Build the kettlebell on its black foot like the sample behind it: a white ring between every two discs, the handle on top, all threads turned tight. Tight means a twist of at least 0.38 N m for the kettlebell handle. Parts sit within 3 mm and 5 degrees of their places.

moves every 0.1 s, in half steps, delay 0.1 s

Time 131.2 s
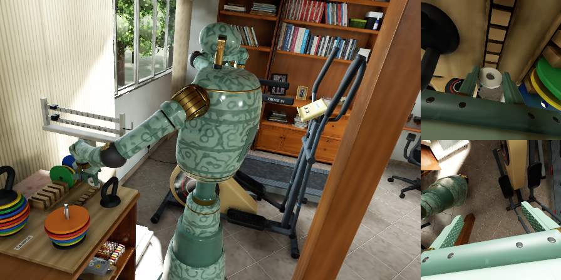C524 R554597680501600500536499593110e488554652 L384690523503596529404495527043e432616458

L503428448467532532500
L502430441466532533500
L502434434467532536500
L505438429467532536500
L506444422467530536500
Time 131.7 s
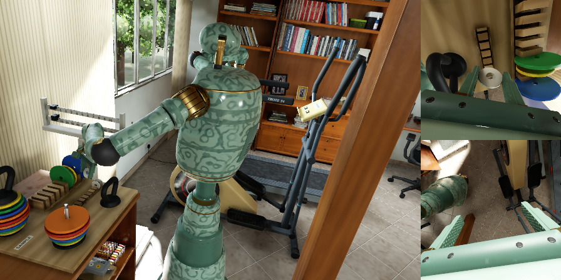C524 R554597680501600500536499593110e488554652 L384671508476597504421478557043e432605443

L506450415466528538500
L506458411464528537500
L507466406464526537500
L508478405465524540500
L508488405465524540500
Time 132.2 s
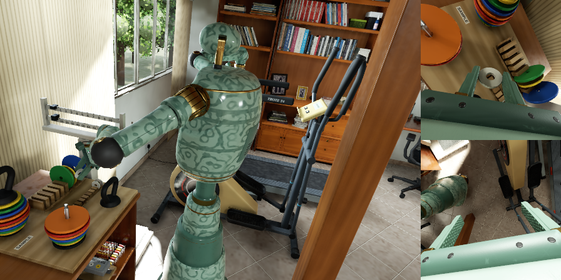C524 R554597680501600500536499593110e488554652 L386658485442580486448477582043e440596426

L509496406465524540500
L509504406463522539500
L510514408464520537500
L509520415468518535500
L508520435478514522500
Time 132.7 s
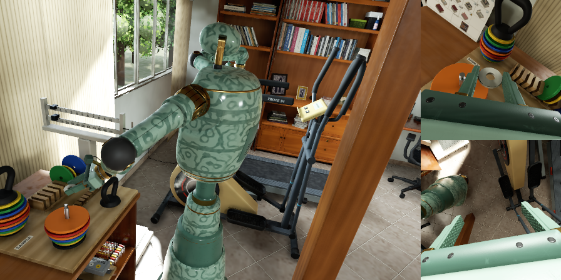C524 R554597679501600500536499593110e488554652 L388658459414547480473492596043e452589414

L507516457489506510500
L503508479
hold
L500498500500500500500
hold
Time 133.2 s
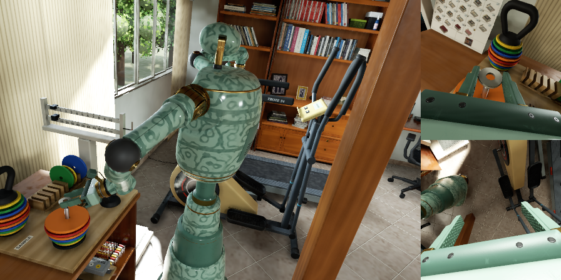C524 R554597680501600501536499593110e488554652 L389662448409536481479500598043e454589412

L500500500
L500506500
L501512498
L501522498
L500530500
L502536501
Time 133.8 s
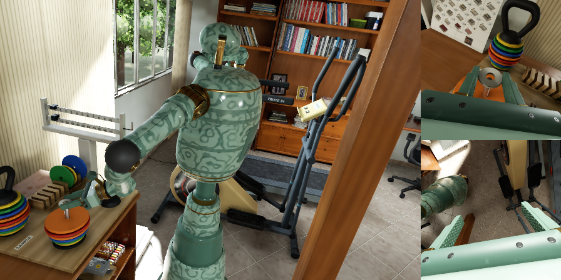C524 R554597680501600501536499593110e488554652 L389665448409535481479500598043e454591413

L502542501
L500544500e490528517
L500540500
L500526500
L503512499500500500510
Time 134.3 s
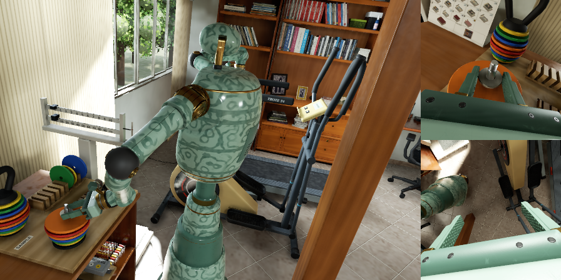C524 R554597679501600500536499593110e488554652 L389676448408535481479500598043e452599417

L503504499500500500508
hold
hold
hold
hold
L510488503
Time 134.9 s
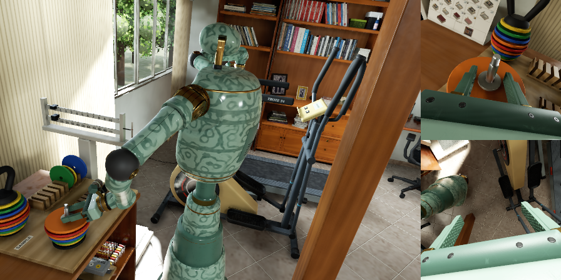C524 R554597679501600501536499593110e488554652 L389678448409535480479500598051e452600418

L524474510499502497500
L540460531500510488500
L550450557502516478500
L542448585501516475500
L528452605499516474500
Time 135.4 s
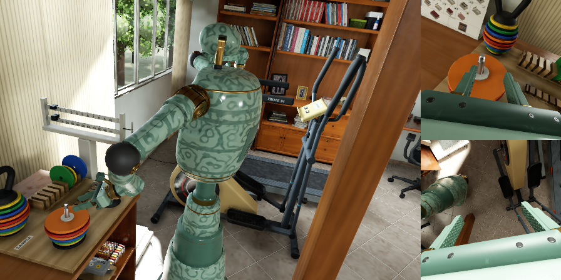C524 R554597679501600501536499593110e488554652 L399668457412546488487502599051e454593414

L507462618500516477500
L487474625501516479500
L471486624501514482500e446540556
L463494622500512484500
L454500617500512484500
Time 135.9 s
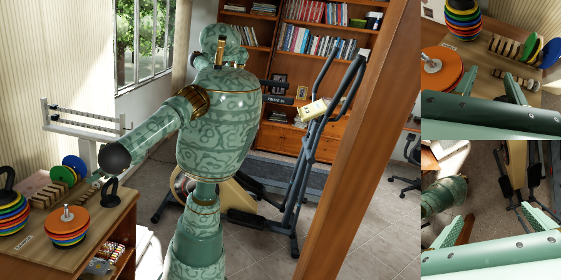C524 R554597679501600501536499593110e488554652 L397661490422563500502503600051e446597421

L449506614500512484500
L442512610500510484500
L439516608502510485467
L433520605501510487500
L431524601501510487500
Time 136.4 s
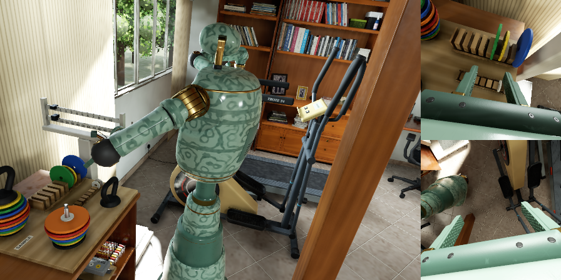C524 R554597680501600501536499593110e488554652 L382664521433574507513502599033e431607445

L431528594502512485500
L435528582501510487500
L451524559501506491500
L469518533
L484508511
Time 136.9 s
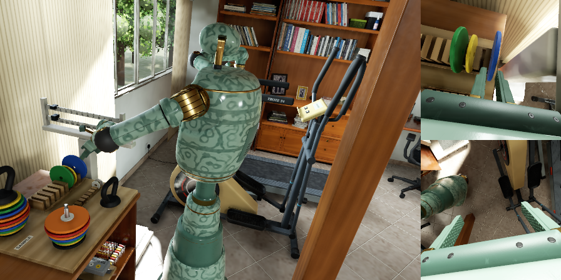C524 R554597680501600501536499593110e488554652 L366671544442581512521501598018e424608470

hold
hold
hold
hold
hold
L496508500
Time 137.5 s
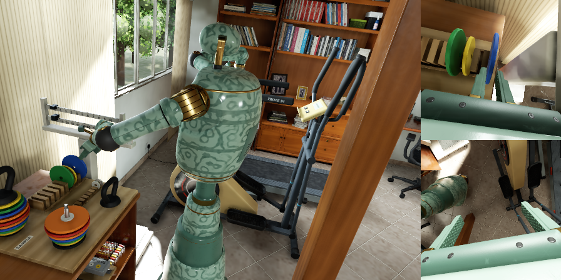C524 R554597680501600500536499593110e488554652 L365671544442581512521500598018e423608473

L490516501503500499500
L482528503
L475536504
L472538504
L475534504
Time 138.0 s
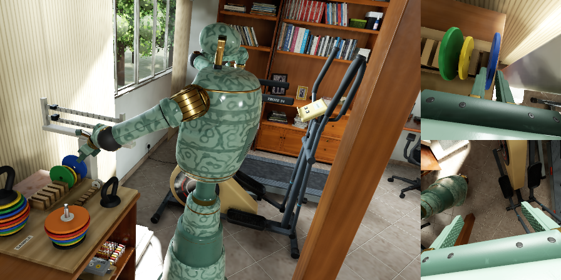C524 R554597680501600501536499593110e488554652 L361677545442581513521499598018e424609477

L483522501
L492510502
hold
L500500500
L501500498500500500482
